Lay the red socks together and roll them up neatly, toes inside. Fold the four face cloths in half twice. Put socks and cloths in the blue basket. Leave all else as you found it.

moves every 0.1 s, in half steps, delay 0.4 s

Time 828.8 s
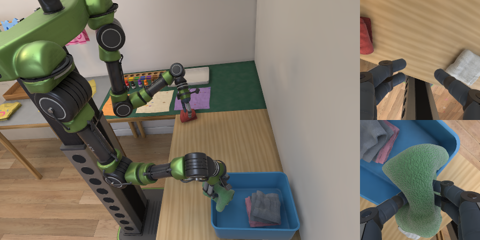C542 R499712381501600500422501438020t500481644i512519646m488519646e404683392 L470713505502600493527493404042t500530645i512471647m488471647e385682499

R525508488500464500500i500493498
R522508489501464498500
R518510491500462497500
R514510490498462499500
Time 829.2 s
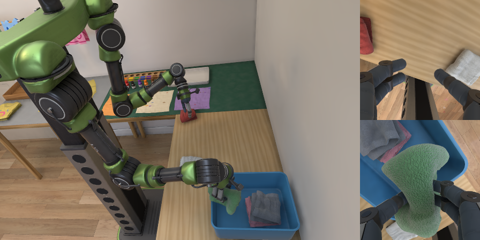C542 R505714378502600499438500422020t500481644i512519646m488519646e413682389 L470713505502600493527493404042t500530645i512471647m488471647e385682499

R510512492498462499500
R509514494498464499500
R505526496500470500500
R502540497500478503500
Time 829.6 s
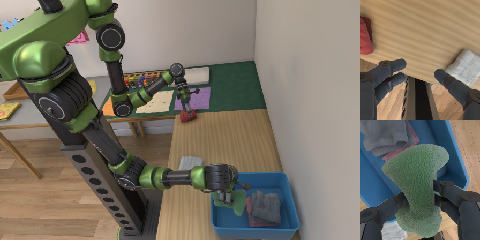C542 R510716376503600499457501410020t500481644i512519646m488519646e419680386 L470713505502600493527493404042t500530645i512471647m488471647e385682498

R501560496500484503500
R500578497500484503500
R500590497500484503500
R501594498499486502500
